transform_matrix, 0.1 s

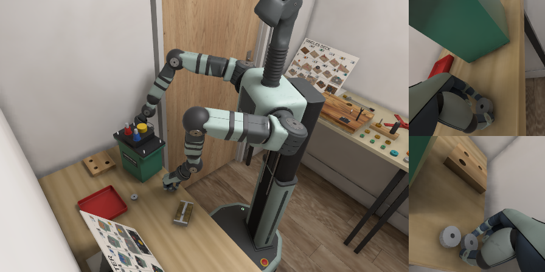R 584 -309 15, 0 0 -100, 100 6 0, 14, tips 13 20 104, 13 57 105, 6 37 62, -8 34 55. L 432 25 15, 0 -1 -100, -96 28 0, 13, tips 13 -21 105, 13 -57 105, 5 -36 62, -9 -34 56. Base. Camera 522 793 974, -21 -73 -65, -97 23 6
right matrix: -0.057 0.998 -0.002 0.584 0.998 0.057 0.003 -0.309 0.003 -0.002 -1.000 0.015; gripper: 0.014; thumb: 0.013 0.020 0.104; index: 0.013 0.057 0.105; middle: 0.006 0.037 0.062; ring: -0.008 0.034 0.055
left matrix: -0.281 -0.960 0.001 0.432 -0.960 0.281 -0.009 0.025 0.008 -0.003 -1.000 0.015; gripper: 0.013; thumb: 0.013 -0.021 0.105; index: 0.013 -0.057 0.105; middle: 0.005 -0.036 0.062; ring: -0.009 -0.034 0.056
base: 0.000 0.000 0.000

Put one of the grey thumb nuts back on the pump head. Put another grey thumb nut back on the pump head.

right matrix: -0.057 0.998 -0.002 0.584 0.998 0.057 0.001 -0.309 0.001 -0.002 -1.000 0.015; gripper: 0.000; thumb: 0.013 0.029 0.103; index: 0.014 0.050 0.104; middle: 0.006 0.037 0.059; ring: -0.008 0.034 0.053
left matrix: -0.281 -0.960 0.001 0.432 -0.960 0.281 -0.009 0.026 0.008 -0.003 -1.000 0.015; gripper: 0.000; thumb: 0.013 -0.028 0.103; index: 0.014 -0.049 0.103; middle: 0.005 -0.036 0.059; ring: -0.009 -0.034 0.054
